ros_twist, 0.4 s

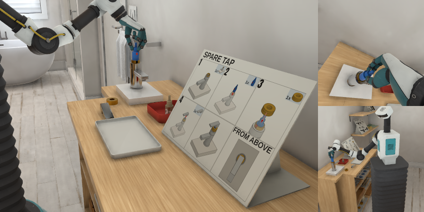R 582 -401 1061, 0 0 -100, 74 -67 0, 12, tips 15 32 124, 23 60 126, 6 58 125, -10 43 56, -22 42 51. Base. Camera -375 -1354 1286, 71 61 -34, 65 -76 0

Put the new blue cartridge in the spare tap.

twist: {linear: {x: -0.001, y: 0.000, z: -0.025}, angular: {x: 0.00, y: 0.00, z: 0.00}}
gripper: {position: 0.000}
thumb: {thumb_x: 0.000, thumb_y: 0.000, thumb_z: 0.000}
index: {index_x: 0.000, index_y: 0.000, index_z: 0.000}
middle: {middle_x: 0.000, middle_y: 0.000, middle_z: 0.000}
ring: {ring_x: 0.000, ring_y: 0.000, ring_z: 0.000}
little: {little_x: 0.000, little_y: 0.000, little_z: 0.000}
cmd_vel: {linear: {x: 0.000, y: 0.000}, angular: {z: 0.000}}
